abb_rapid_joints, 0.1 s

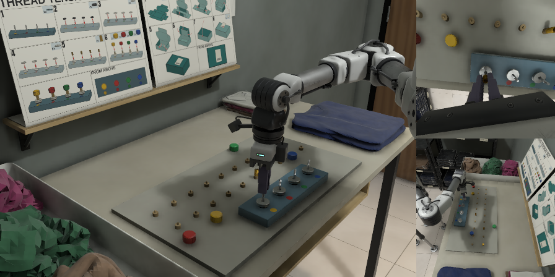R joints 45 92 -93 137 -92 86 -117, 543 131 91, 1 1 -100, 48 -88 0, 11. Torso joints 647. Base. Camera -42 793 597, 70 -59 -40, -64 -77 0
MoveAbsJ [45.2,91.6,-93.0,137.2,-91.7,86.5,-116.8], vmax, fine, tool0;
g_MoveTo 10.9;
Set_torso [646.8];
Set_base [0.0,0.0,0.0];

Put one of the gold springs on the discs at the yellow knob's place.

MoveAbsJ [45.1,90.7,-95.3,137.1,-94.0,85.5,-116.7], vmax, fine, tool0;
g_MoveTo 8.2;
